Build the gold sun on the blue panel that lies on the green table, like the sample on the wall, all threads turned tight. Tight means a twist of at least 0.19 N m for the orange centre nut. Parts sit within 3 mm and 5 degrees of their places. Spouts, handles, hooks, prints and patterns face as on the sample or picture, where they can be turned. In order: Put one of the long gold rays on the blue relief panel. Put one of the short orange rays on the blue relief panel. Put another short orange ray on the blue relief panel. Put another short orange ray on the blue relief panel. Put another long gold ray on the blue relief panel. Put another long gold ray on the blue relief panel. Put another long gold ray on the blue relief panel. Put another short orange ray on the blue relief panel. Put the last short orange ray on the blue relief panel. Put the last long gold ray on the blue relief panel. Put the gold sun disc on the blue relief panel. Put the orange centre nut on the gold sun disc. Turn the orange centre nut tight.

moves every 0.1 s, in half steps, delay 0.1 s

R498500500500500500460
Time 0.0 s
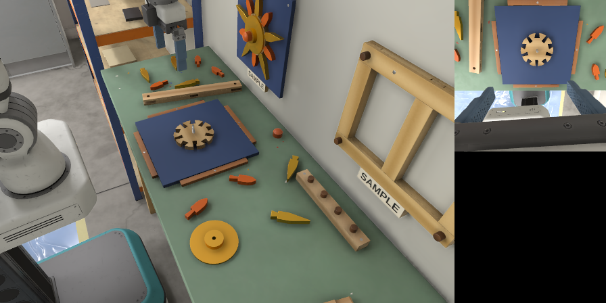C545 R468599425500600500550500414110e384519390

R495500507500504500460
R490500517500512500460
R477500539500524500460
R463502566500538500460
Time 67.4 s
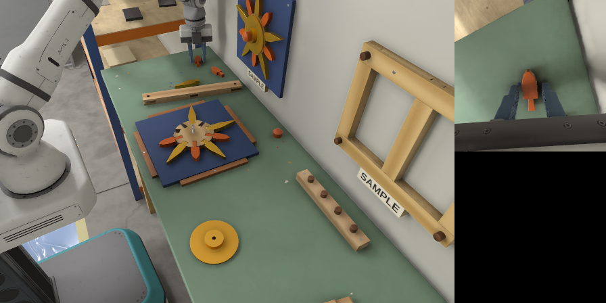C545 R474659530500600500599500510035e426564458

hold
hold
hold
hold
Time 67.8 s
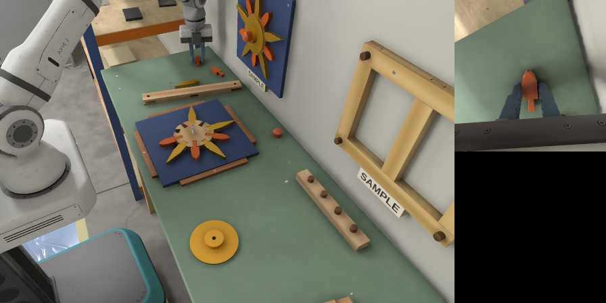C545 R473659530500600500599500510022e426564458

hold
R498496498
R498486498
R498474498
R499456496500502500500
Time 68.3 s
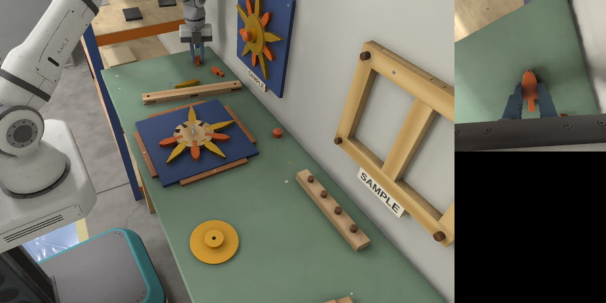C545 R473658530500600500599500510021e426563458

R500446486
R505456464498506500500
R506474440498512500500
R510488415500516500500
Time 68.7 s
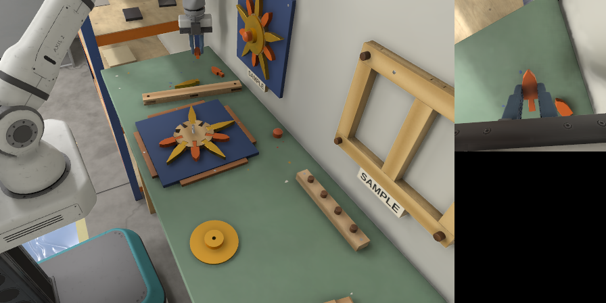C545 R474649526500600500600500508021e425558454

R513494391500520500500
R515496377500522500500
R515498375500524500500
R515498375498524500500
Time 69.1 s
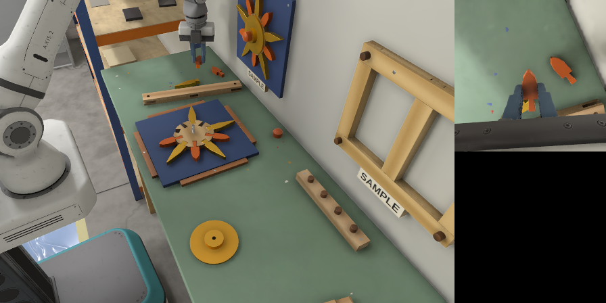C545 R477648505500600501600500494021e424546441

R515498373498524500500
R515498373500524500500
R515498373500524500500
R517500373498524500500
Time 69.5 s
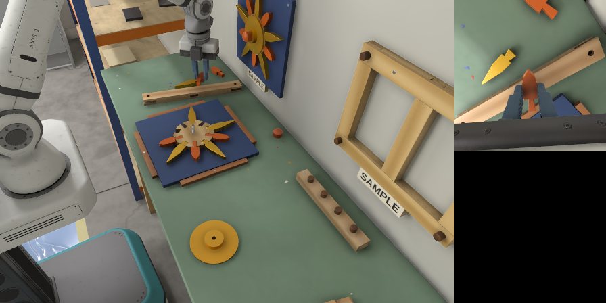C545 R481648478500600501597500476021e423537426

R517500375498522500500
R514498383498522500500
R512500395498520500500
R509508418498516500500
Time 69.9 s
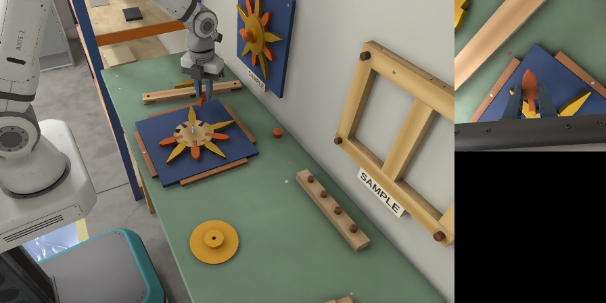C545 R484648452500600501592500460021e421532414

R506516442500510500500
R502518470
R502516488500502500500
R500510498
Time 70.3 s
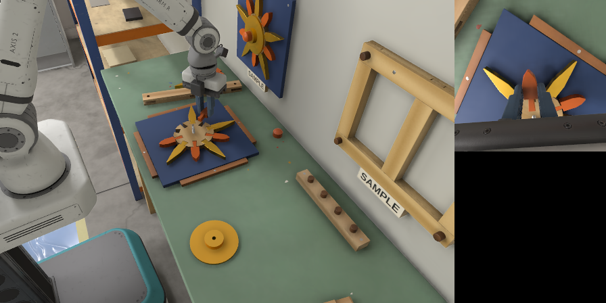C545 R486651439500600501588500452021e422531408

hold
hold
R498502502
R500506502
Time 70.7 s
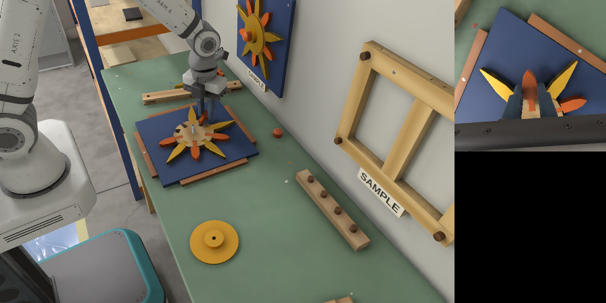C545 R486652438500600500588500452021e423531409

R500508502
R498506500
R496504499
R496504499
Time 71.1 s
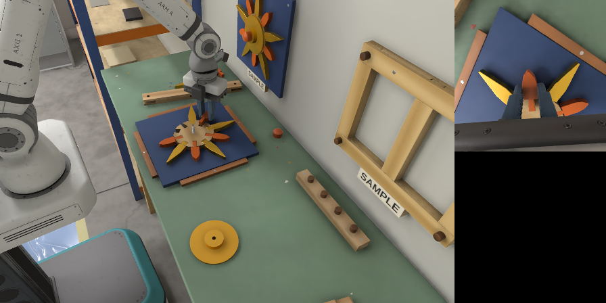C545 R486654439500600500588500452021e424532409

R498502500
R500502498
R500502498
R498504498
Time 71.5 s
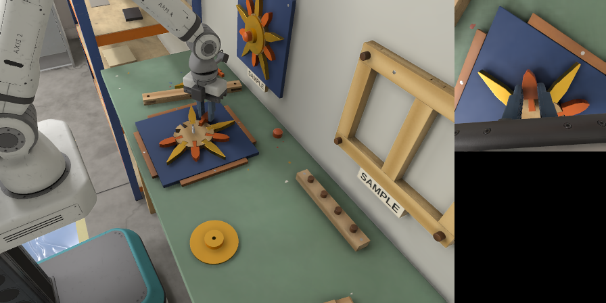C545 R486654439500600500588500452021e425532410

R498508498
R498512498
R498512500
R498508500
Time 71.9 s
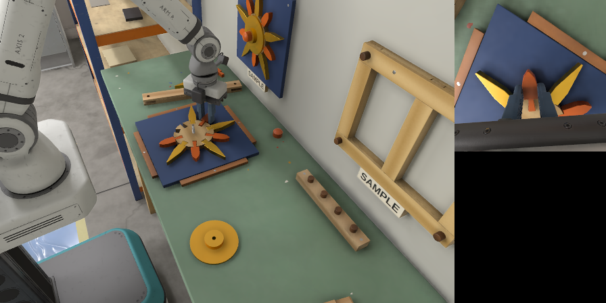C545 R486656439500600500588500452021e426533410

R498504498
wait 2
R498500500
R498500500498500500514
hold
